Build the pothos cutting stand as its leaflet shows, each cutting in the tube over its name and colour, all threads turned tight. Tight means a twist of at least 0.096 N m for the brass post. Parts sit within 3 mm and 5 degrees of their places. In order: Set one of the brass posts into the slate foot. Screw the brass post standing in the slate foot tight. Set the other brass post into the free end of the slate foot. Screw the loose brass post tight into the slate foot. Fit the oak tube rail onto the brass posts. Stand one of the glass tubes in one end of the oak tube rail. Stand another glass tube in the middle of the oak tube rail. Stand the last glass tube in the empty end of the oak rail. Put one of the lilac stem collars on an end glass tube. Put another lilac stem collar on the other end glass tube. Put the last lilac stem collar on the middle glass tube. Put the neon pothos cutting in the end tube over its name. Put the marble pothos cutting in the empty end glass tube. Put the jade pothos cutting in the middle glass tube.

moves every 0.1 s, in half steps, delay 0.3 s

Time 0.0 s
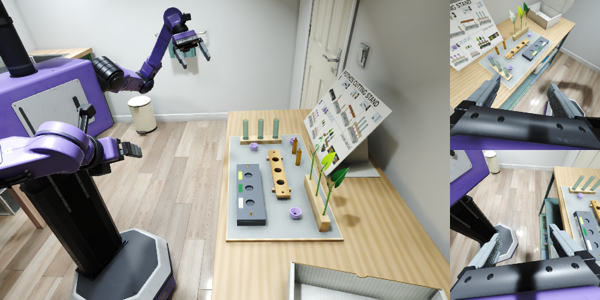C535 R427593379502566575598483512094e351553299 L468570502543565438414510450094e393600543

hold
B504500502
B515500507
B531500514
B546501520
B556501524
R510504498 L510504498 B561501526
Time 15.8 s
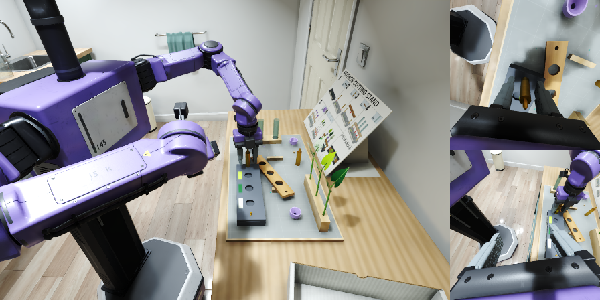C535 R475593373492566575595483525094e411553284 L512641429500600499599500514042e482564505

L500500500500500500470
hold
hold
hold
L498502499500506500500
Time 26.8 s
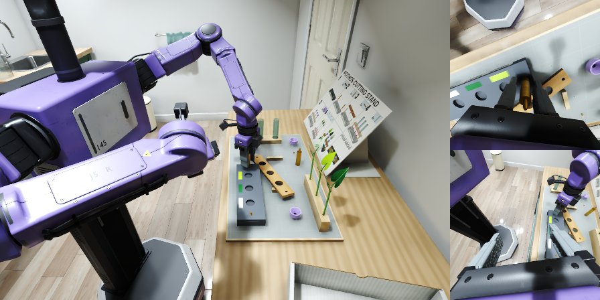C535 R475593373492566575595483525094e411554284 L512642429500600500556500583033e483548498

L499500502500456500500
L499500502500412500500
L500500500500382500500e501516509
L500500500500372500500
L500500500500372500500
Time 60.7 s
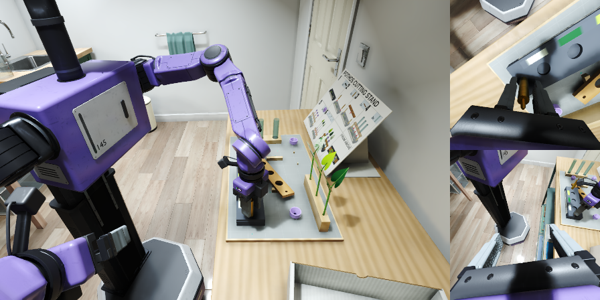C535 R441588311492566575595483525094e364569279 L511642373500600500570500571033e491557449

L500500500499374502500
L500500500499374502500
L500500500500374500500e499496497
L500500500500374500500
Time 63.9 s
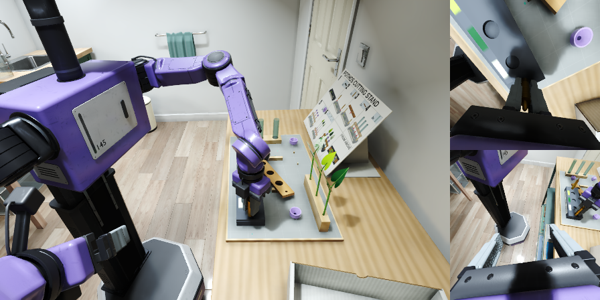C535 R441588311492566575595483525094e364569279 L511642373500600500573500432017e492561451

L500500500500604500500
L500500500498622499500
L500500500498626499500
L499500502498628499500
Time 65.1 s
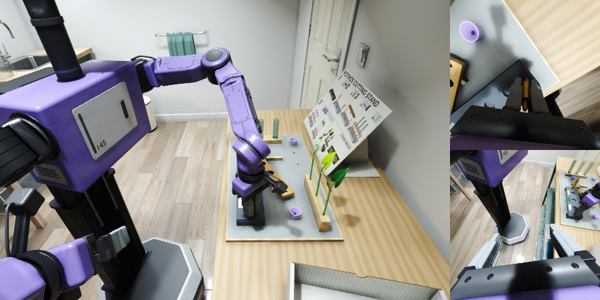C535 R441588310492566575595483525094e364569279 L511642373500600500417500445017e491559450

L502500505498626499500
L502500505498626499500
L502500505498628499500
L503500503498628499500
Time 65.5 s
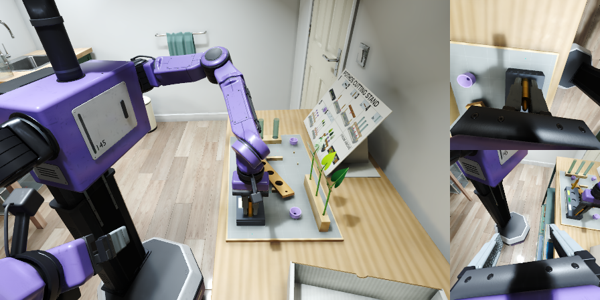C535 R441588310492566575595483525094e364569279 L510642373500600500405500530017e491558449

L505500504498628499500
L505500504498626499500
L505500504498626499500
L506500502498626499500
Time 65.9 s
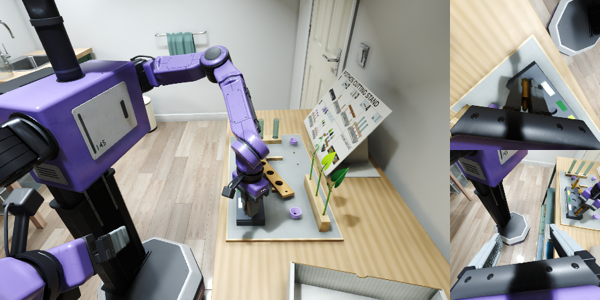C535 R441588311492566575595483525094e364569279 L510642373500600500446500584017e491558449

L506500502498626499500
L506500502498626499500
L506500502498604499500
L504500500498562499500
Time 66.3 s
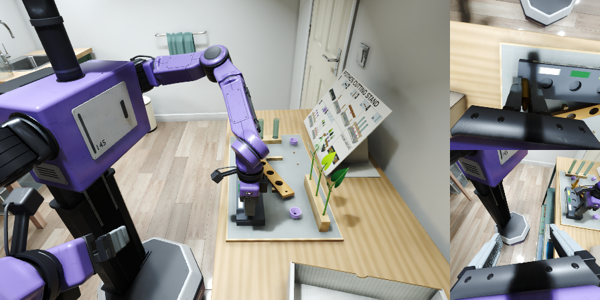C535 R441588311492566575595483525094e364569279 L510642373500600500531500595017e491557449

L504500500
hold
hold
L504500500498500499516
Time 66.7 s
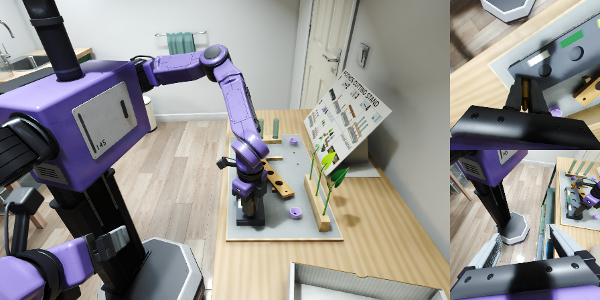C535 R441588311492566575595483525094e364569279 L510642373500600500570500571017e491557449

hold
hold
hold
L500498500500492500500
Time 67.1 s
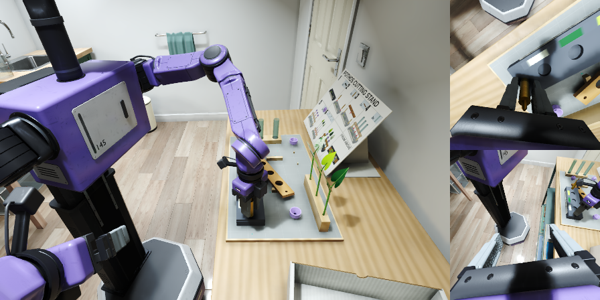C535 R441588311492566575595483525094e364569279 L510642373500600500571500571033e491557449

L500500500500456500500
L500500500500414500500
L500500500499384502500
L499500502499374502500e499494497
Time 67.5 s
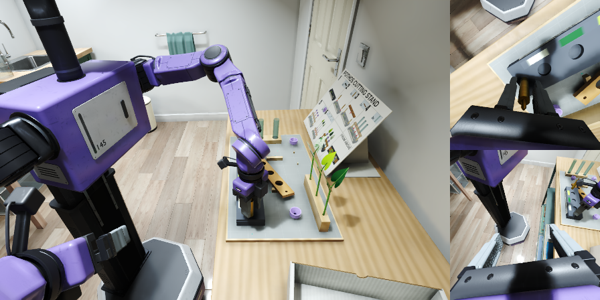C535 R441588311492566575595483525094e364569279 L511642373500600499565500576033e491557449

L499500502499372502500
L500500500500372500500
L500498500500372500500
L500500500500372500500
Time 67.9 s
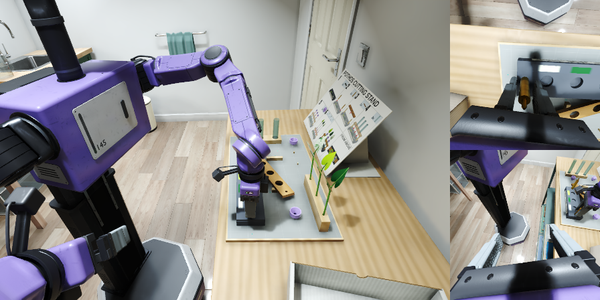C535 R441588311492566575595483525094e364569279 L511642373500600499507501600033e491557450

L500500500499374502500
L500500500499374502500
L500500500499374502500
L499500502500372500500
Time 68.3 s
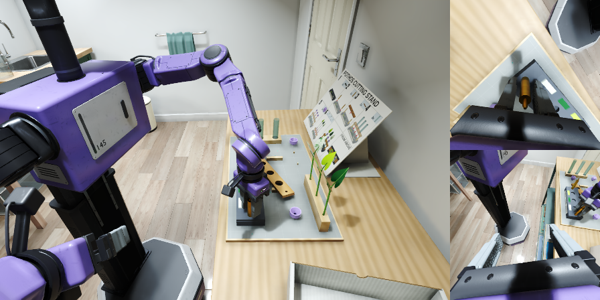C535 R441588311492566575595483525094e364569279 L511642373500600499427500568033e491557449

L499500502500372500500
L500500500500372500500
L500500500499374502500
L500500500499374502500
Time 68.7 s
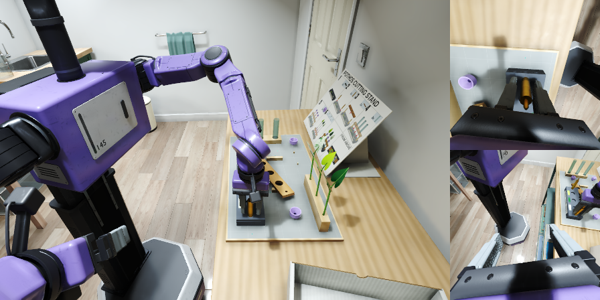C535 R441588311492566575595483525094e364569279 L511642373500600499400500506033e491557450

L500500500500374500500
L500500500502372501500
L500498500502372501500
L500498500499372502500
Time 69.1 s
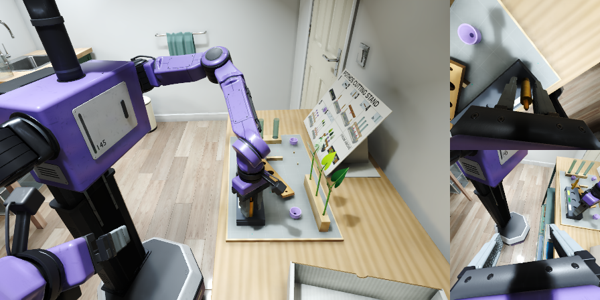C535 R441588311492566575595483525094e364569279 L511642373500600499432499426033e491559450

L500500500500374500500
L499502502500374500500
L499500502500374500500
L500500500499380502500
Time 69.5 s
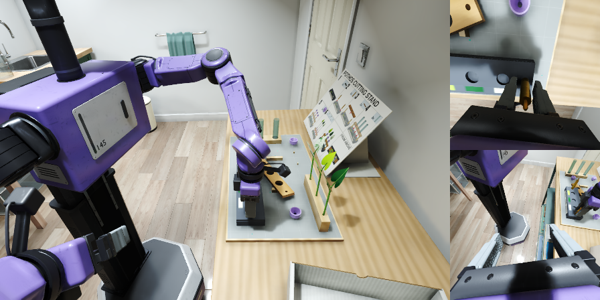C535 R441588311492566575595483525094e364569279 L511642373500600499496499400033e491559450

L500500500500416500500
L500500500500458500500
hold
hold
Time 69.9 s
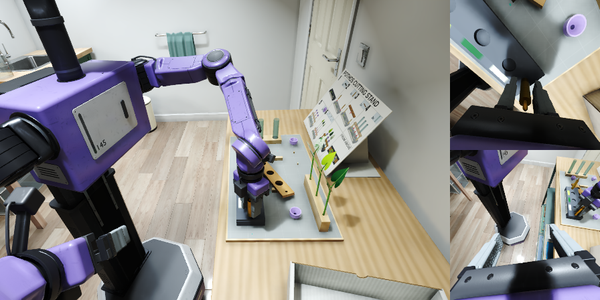C535 R441588311492566575595483525094e364569279 L511642373500600499566499424033e492560451

hold
L500500500500500500467
hold
hold
hold
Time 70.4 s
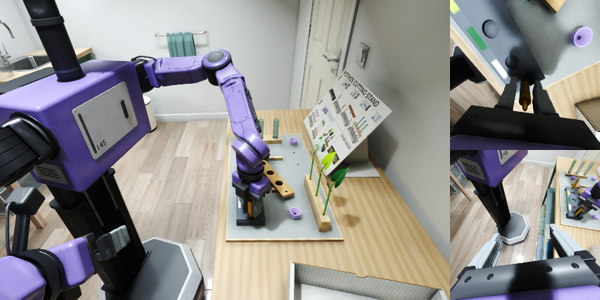C535 R441588311492566575595483525094e364569279 L511642373500600499573499432033e492561451

L500500500500524500500
L500500500500566500500
L500500500500604500500
L500500500500622500500
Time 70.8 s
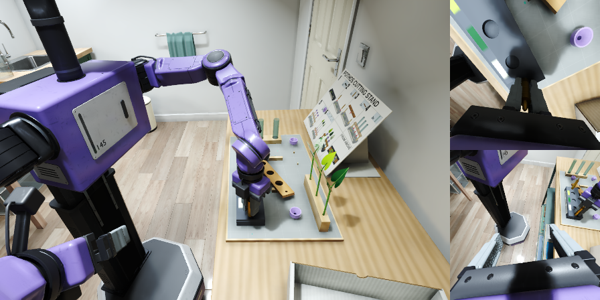C535 R441588311492566575595483525094e364569279 L511642373500600499573500432017e492561451

L500500500500626500500
L499500502498626499500
L499500502498626499500
L499500502498626499500
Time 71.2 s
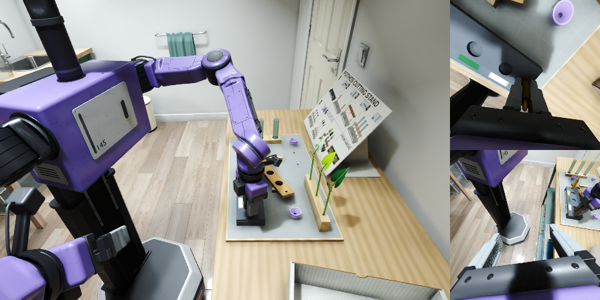C535 R441588311492566575595483525094e364569279 L511642373500600500530500404017e491560451

L499500502498626499500
L499500502498626499500
L501500503498626499500
L501500503498626499500
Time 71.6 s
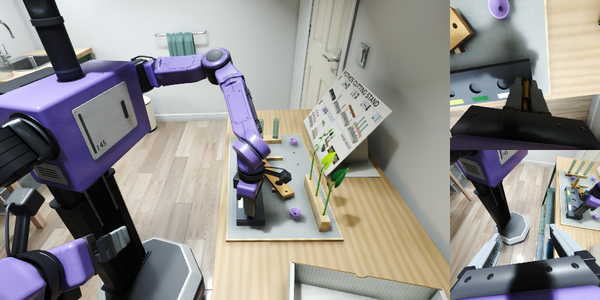C535 R441588311492566575595483525094e364569279 L511642373499600500453500412017e491559450

L500500504498626499500
L500500504498626499500
L502500505498628499500
L503500503498628499500
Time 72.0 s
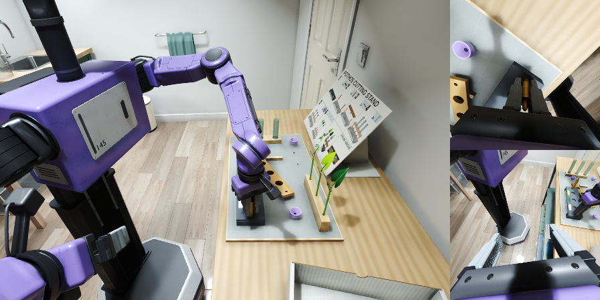C535 R441588311492566575595483525094e364569279 L510642373500600500405500470017e491559449

L503500503498626499500
L503500503498626499500
L503500503498626499500
L503500503498626499500
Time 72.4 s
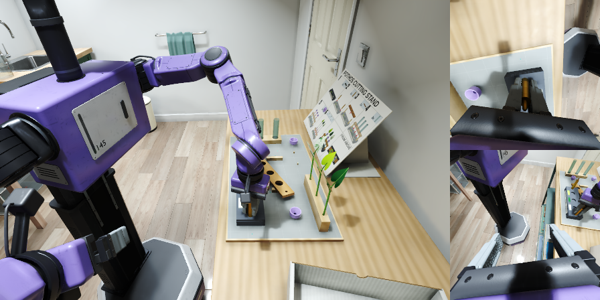C535 R441588310492566575595483525094e364569279 L510642373500600500417500556017e491558449

L503500503498626499500
L504500502498626499500
L504500502498604499500
L501500503498564499500
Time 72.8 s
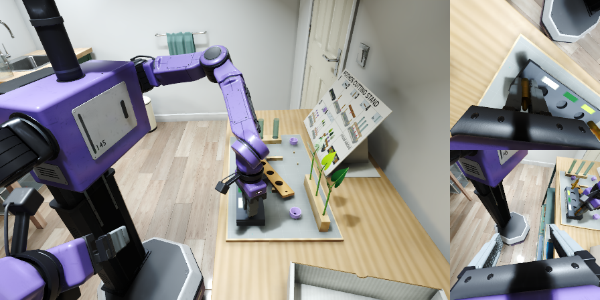C535 R441588311492566575595483525094e364569279 L510642373500600500480500598017e491557449

hold
hold
hold
L501500503500500500516
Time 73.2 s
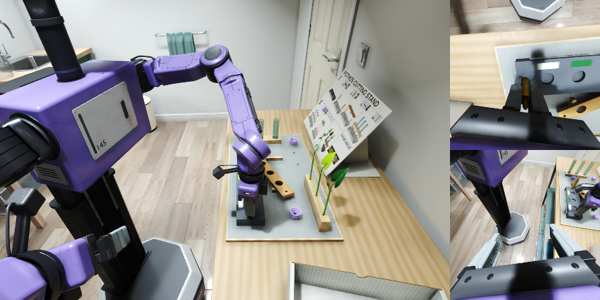C535 R441588311492566575595483525094e364569279 L510642373499600500533500594018e491557449

hold
hold
hold
L500496500
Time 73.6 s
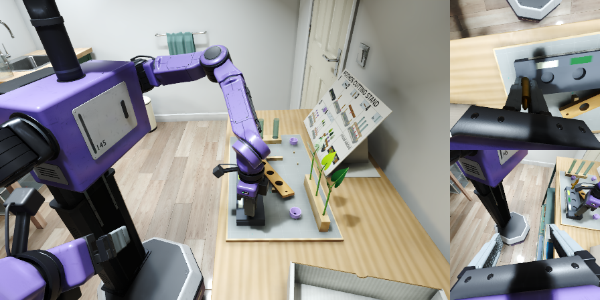C535 R441588311492566575595483525094e364569279 L511642373500600500535500594033e491557449

L498478499
L500454500
L499430502498498499500
L502420505497490503525
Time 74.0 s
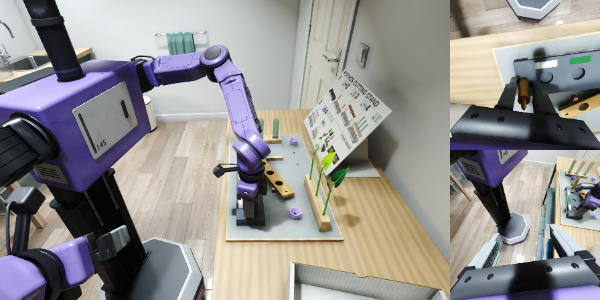C535 R441588311492566575595483525094e364569279 L511642373500600500535500594033e491557449

L507428520490468509500
L514446538484442517500
L523468555480424522500
L528482563477418525500
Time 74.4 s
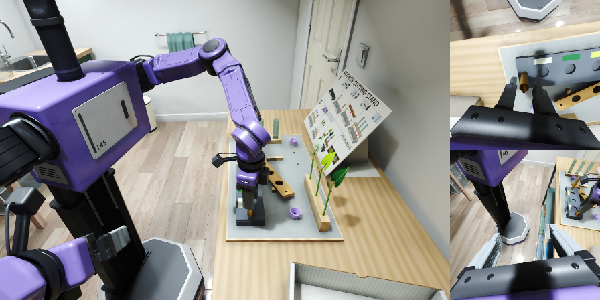C535 R441588311492566575595483525094e364569279 L511630374499600498532502595048e490550453

L529492566477418525500
L530496569477418525500e493522610
L531498567477418525500e487522605
L533498568477418525500
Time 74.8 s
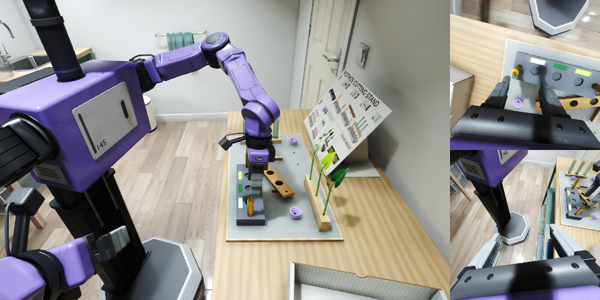C535 R441588311492566575595483525094e364569279 L515624383490598483486516598058e492552472

L534498568477418523500
L536498571479418524500
L536500569479418524500
L535504567477418525500
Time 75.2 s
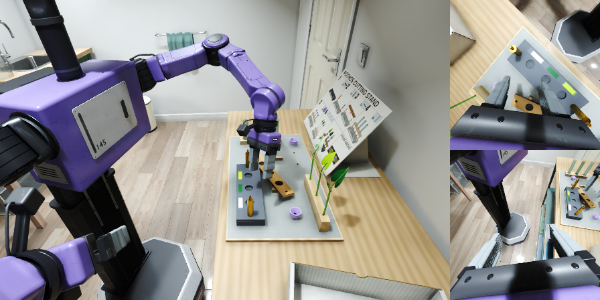C535 R441588311492566575595483525094e364568279 L520624395489592463438522575058e488556491

L534516564477418525500
L534530564477418523500
L533552557477420523500
L529570549478424521500
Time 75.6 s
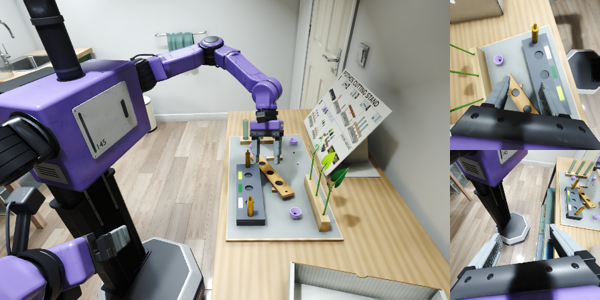C535 R441588311492566575595483525094e364568279 L527624407499585448407518531058e481561506

L520576534482438518500
L511566520488456512500
L503542508
L501518503499492502500
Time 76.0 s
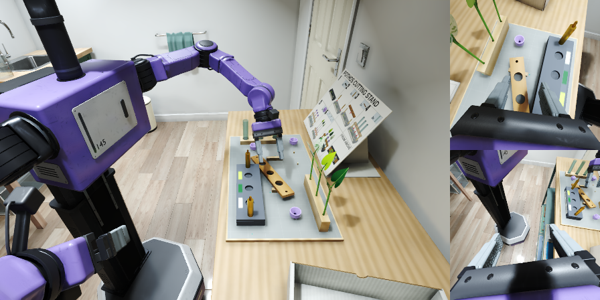C535 R441588311492566575595483525094e364568279 L532632416513579440401506487058e476565513

L500502500500498500500
L500500500
hold
L501502498
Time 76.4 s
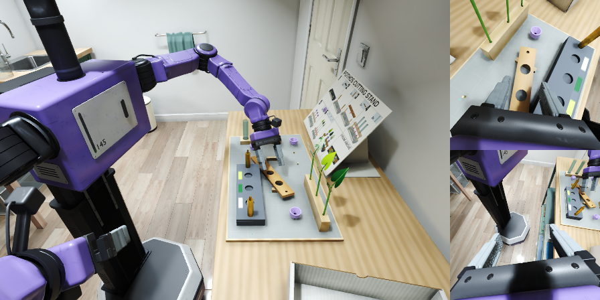C535 R441588311492566575595483525094e364568279 L534641419520577440405499468058e475568515

L504516491
L509532482503500499500
L510546476
L512548477
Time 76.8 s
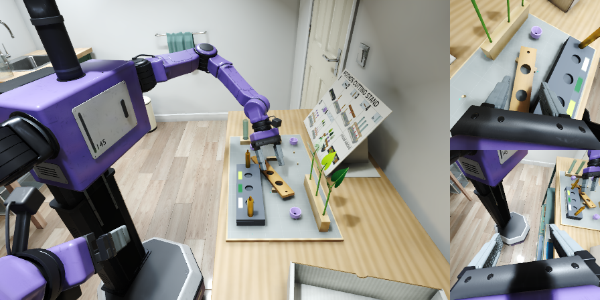C535 R441588311492566575595483525094e364568279 L534641419520577440406499467058e475568515

L508540482
L505528487
L501516492
L501506498
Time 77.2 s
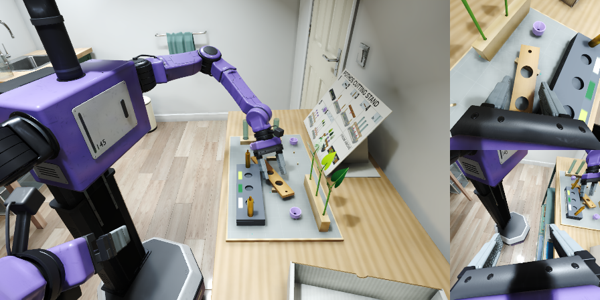C535 R441588311492566575595483525094e364568279 L536649415521578441406500467058e479570510

hold
hold
hold
L500500500500500500478
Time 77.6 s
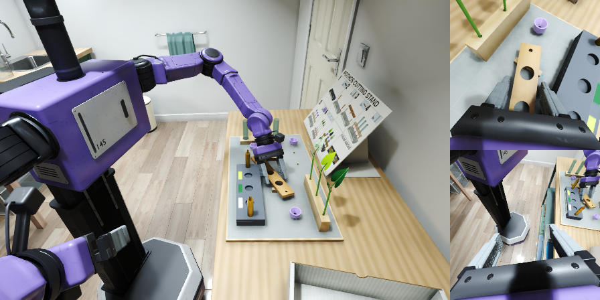C535 R441588311492566575595483525094e364568279 L536651414521578441406500467058e481572507

hold
hold
hold
L500496500
L500476500500500500490
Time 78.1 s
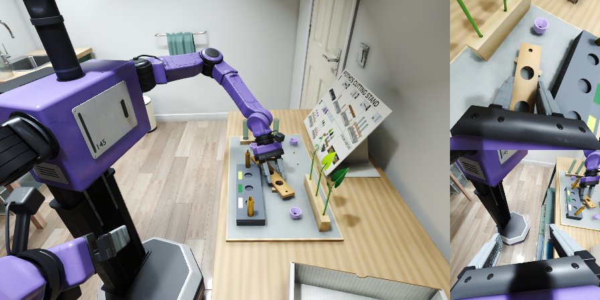C535 R441588311492566575595483525094e364568279 L536651414521578441406500467044e481572507

L500452500
L497428497500502500500
L489416491502504501500
L473408476502512501500
L456406460504520502500
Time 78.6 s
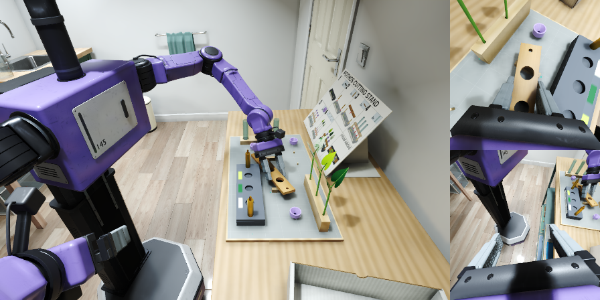C535 R441588311491566575595483525094e364568279 L536646414521578441406500467043e480570508

L441410443504528502500
L429418432506532502500
L417446422506534502500
L414478421506534502500
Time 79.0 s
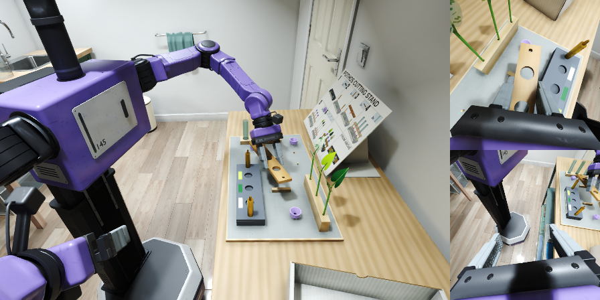C535 R441588311491566575595483525094e364568279 L530628408515579440403500477043e479563510

L424510432506530502500
L445526449504524502500
L468524472502514501500
hold
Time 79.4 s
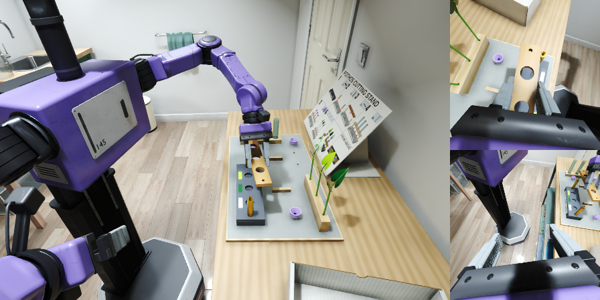C535 R441588311492566575595483525094e364568279 L517622396503581441400500495043e482559505

hold
hold
hold
L500502500503500499500
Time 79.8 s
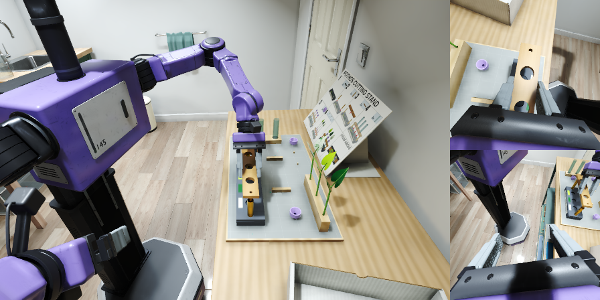C535 R441588311491566575595483525094e364568279 L511625391498582442400499503043e485560499

L498506499
L498510499503500499500
L498512499
L500514500
L499516502
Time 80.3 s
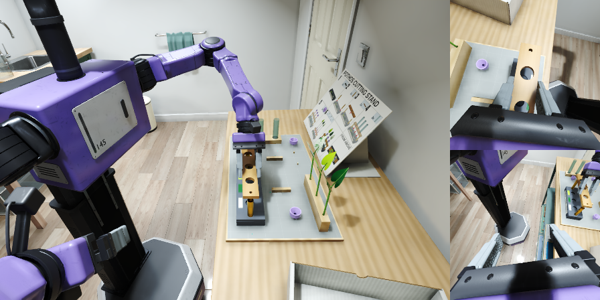C535 R441588311492566575595483525094e364568279 L511626391498582443400500503043e486560499

L499516502
L500518500
L500516500
L500512500
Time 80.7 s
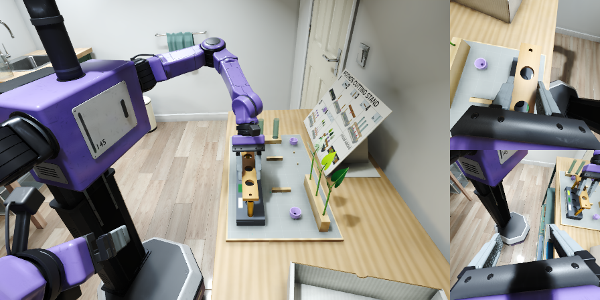C535 R441588311492566575595483525094e364568279 L511628391498582443400500504043e486560498

hold
hold
hold
L500504500502500501515
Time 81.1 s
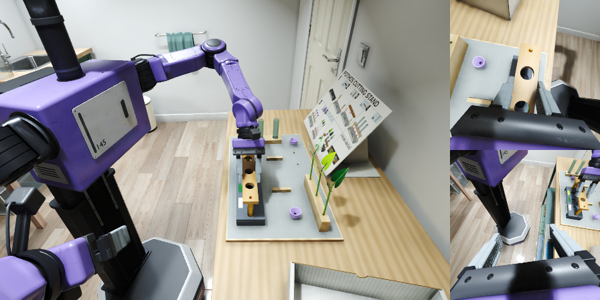C535 R441588311492566575595483525094e364568279 L511631391498582443400500504043e486561498

hold
hold
hold
L499496502
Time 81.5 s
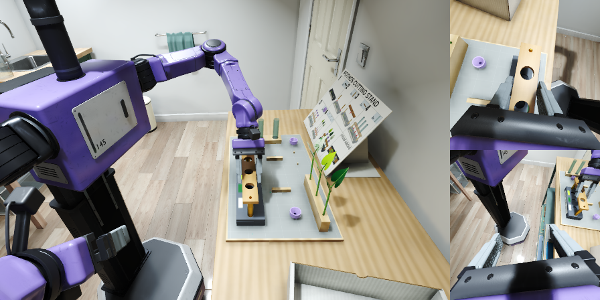C535 R441588311492566575595483525094e364568279 L511631391498582443400500504058e486562498

L498478510
L501458520
L502444538500494500500
L501444555502488501488
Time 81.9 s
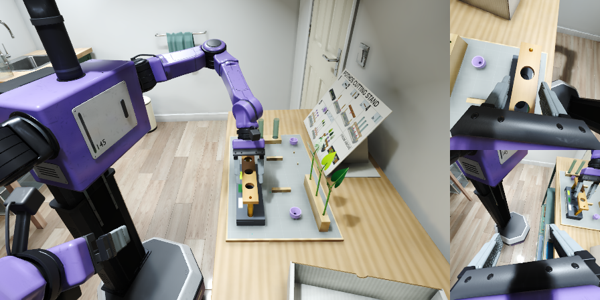C535 R441588311492566575595483525094e364568279 L511631391498582443400500504058e486562498

L502460583502478501500
L502480605502468501500
L502496620504460502500
L503502624504458502500
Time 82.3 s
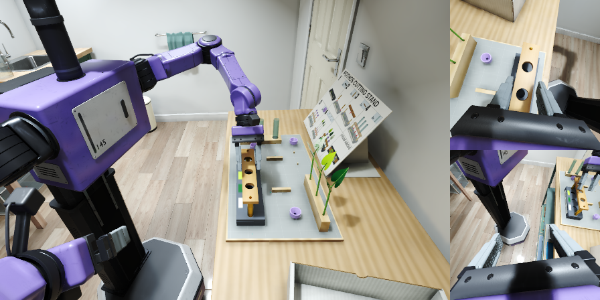C535 R441588311492566575595483525094e364568279 L511621400502583444400500497046e480558507

L504502627503456503500
L503504629503456503500
L503504629503456503500
L503506629504456502500
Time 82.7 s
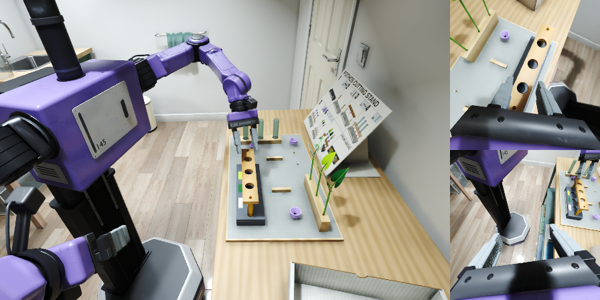C535 R441588311492566575595483525094e364568279 L512620419514583446403500476046e469560520

L503506629504456502500
L502506631504456502500
L502504631504456502500
L502504631504456502500
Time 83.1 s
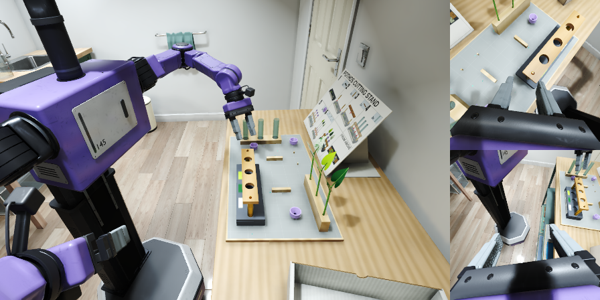C535 R441588311492566575595483525094e364568279 L513621442526584452413499450046e450569533

L503504629504456502500e407526505
L503504623504458502500
L501504607504464502500
L500504584504472502500
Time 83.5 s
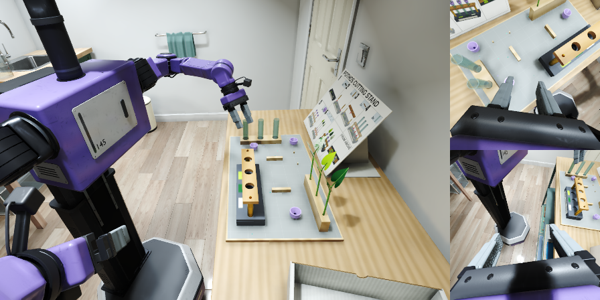C535 R441588311492566575595483525094e364568279 L513621467539585463432499427046e425580538

L500502552
L499502523501492503500
hold
hold
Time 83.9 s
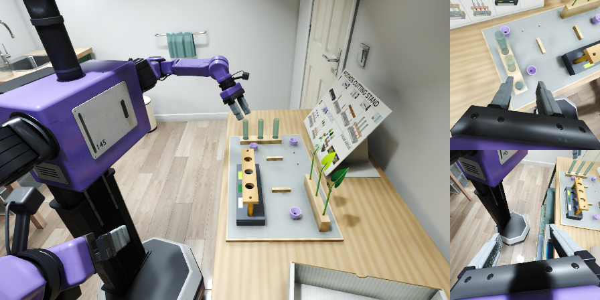C535 R441588311492566575595483525094e364568279 L513622483544585472447500416046e415582538

L506516496
L512530492503498499500
L517544490
L517546490
